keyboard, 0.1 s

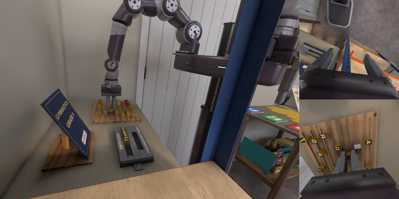R -174 279 662, 1 100 0, -94 1 -33, 17. L 261 55 322, 0 100 0, 60 0 -80, 94. Base. Camera 1166, 3 30 95, 99 -11 0

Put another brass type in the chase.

R> r8 x7
